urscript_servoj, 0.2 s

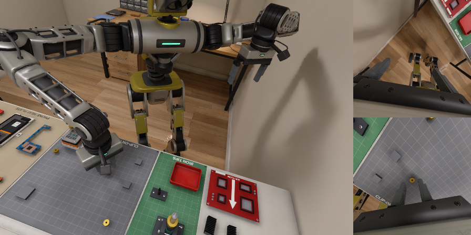R joints 103 58 -118 104 -87 72 20, 433 -294 45, 0 0 -100, 39 -92 0, 32. L joints 130 62 -101 124 -61 100 -117, 319 231 260, 0 0 -100, -1 -100 0, 110. Torso joints 381. Base. Camera 741 -228 571, -64 31 -70, 32 94 13
servoj([1.8040, 1.0209, -2.0655, 1.8088, -1.5191, 1.2559, 0.3519]) # right
rq_move(182) # right
servoj([2.2624, 1.0747, -1.7553, 2.1593, -1.0611, 1.7428, -2.0503]) # left
rq_move(0) # left
set_torso([0.381])
set_base([0.000, 0.000, 0.0000])

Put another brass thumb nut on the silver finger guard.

servoj([1.7797, 1.0166, -2.0710, 1.8010, -1.5343, 1.2331, 0.3541]) # right
